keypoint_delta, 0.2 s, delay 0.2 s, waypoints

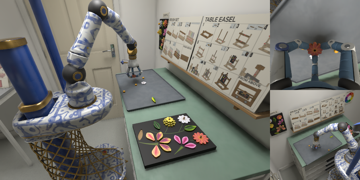R -32 413 960, 0 100 1, 76 -1 65, 34, tips 0 -26 132, 21 12 132, -22 12 131. Base. Camera 470, -3 49 87, 100 6 0

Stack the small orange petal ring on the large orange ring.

R526500444512501508489501488t500511494i484491490m515492491 B500500500
